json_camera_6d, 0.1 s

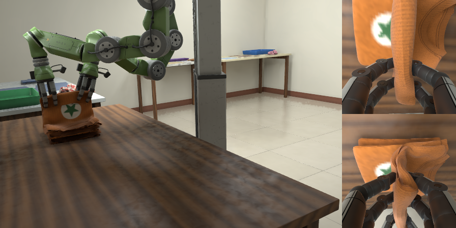R -374 -70 1334, -25 97 0, 50 12 -86, 4, tips 18 -9 147, 18 11 148, -18 10 148, -18 -9 147. L -491 -45 1273, 13 97 21, 50 12 -86, 4, tips 19 12 148, 18 -8 147, -18 -8 147, -18 11 149. Base. Camera 1156, -5 -97 -24
{"right": {"position": [-0.374, -0.070, 1.334], "rotation": [0.830, 0.212, 0.515, 0.500, 0.125, -0.857], "gripper": 0.004, "thumb": [0.018, -0.009, 0.147], "index": [0.018, 0.011, 0.148], "middle": [-0.018, 0.010, 0.148], "ring": [-0.018, -0.009, 0.147]}, "left": {"position": [-0.491, -0.045, 1.273], "rotation": [0.856, -0.216, 0.470, 0.501, 0.122, -0.857], "gripper": 0.004, "thumb": [0.019, 0.012, 0.148], "index": [0.018, -0.008, 0.147], "middle": [-0.018, -0.008, 0.147], "ring": [-0.018, 0.011, 0.149]}, "base": [0.000, 0.000, 0.000]}

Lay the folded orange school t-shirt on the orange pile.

{"right": {"position": [-0.378, -0.064, 1.342], "rotation": [0.838, 0.215, 0.501, 0.491, 0.104, -0.865], "gripper": 0.000, "thumb": [0.018, 0.005, 0.141], "index": [0.018, -0.011, 0.138], "middle": [-0.018, -0.012, 0.137], "ring": [-0.018, 0.010, 0.138]}, "left": {"position": [-0.494, -0.039, 1.280], "rotation": [0.857, -0.215, 0.468, 0.496, 0.102, -0.862], "gripper": 0.000, "thumb": [0.019, -0.003, 0.141], "index": [0.018, 0.012, 0.138], "middle": [-0.018, 0.010, 0.138], "ring": [-0.018, -0.011, 0.138]}, "base": [0.000, 0.000, 0.000]}
